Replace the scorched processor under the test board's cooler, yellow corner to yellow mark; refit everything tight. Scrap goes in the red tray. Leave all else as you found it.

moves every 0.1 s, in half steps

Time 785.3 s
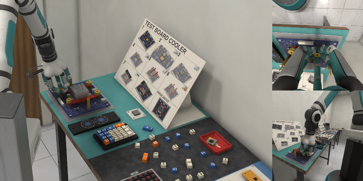C534 R434758634520598504545487588015t500486646i513495645m508513647r489514647l485494647e414622563

R504498499523604503500
R504500499523604503500
R504500499523606503500
R504498499523606503500
R504498499523604503500
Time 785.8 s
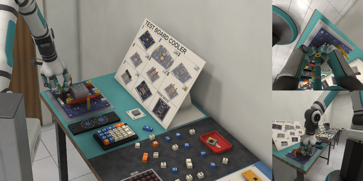C534 R434758634520598504596479519015t500486645i514495645m509513648r490514647l485495646e414622563

R504500497523604503500t500512494i485505492m488483487r509482488
R504500497523604503500
R502498498523604503500
R502500498521602504500i484507490m486483487r507482489l518506489
R502500498519586504500
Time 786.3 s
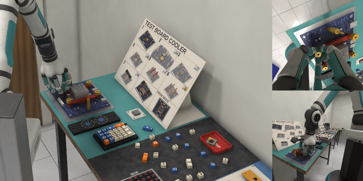C534 R434758634520598504563490423015t500486646i515495647m510513648r492514646l486496646e414622563

R502498498515564501500
R502500498508536500500
R502500498i483508489m486482486l517507490
hold
hold
R502498498t500506497i491504495m492490494r503491496l509503496
